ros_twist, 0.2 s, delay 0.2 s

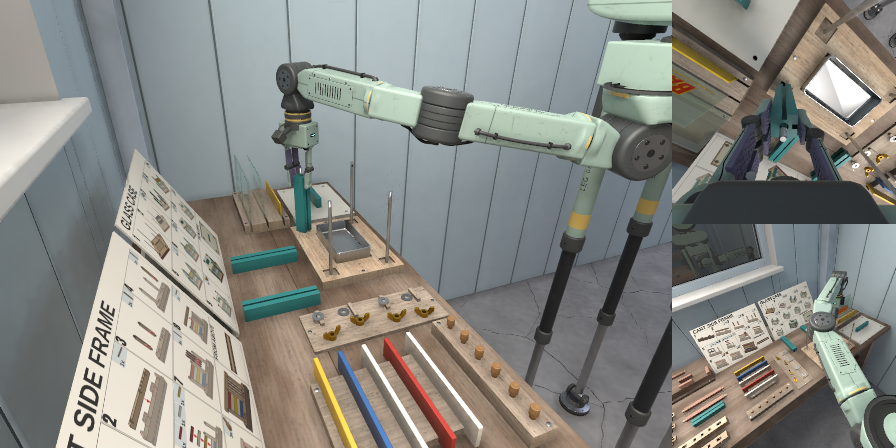R 748 -434 887, 0 0 -100, -57 82 0, 29. Base. Camera 1004 507 1252, -31 -84 -45, -94 35 -1

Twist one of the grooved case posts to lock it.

twist: {linear: {x: 0.000, y: 0.002, z: 0.000}, angular: {x: 0.00, y: 0.00, z: -1.54}}
gripper: {position: 0.000}
cmd_vel: {linear: {x: 0.000, y: 0.000}, angular: {z: 0.00}}
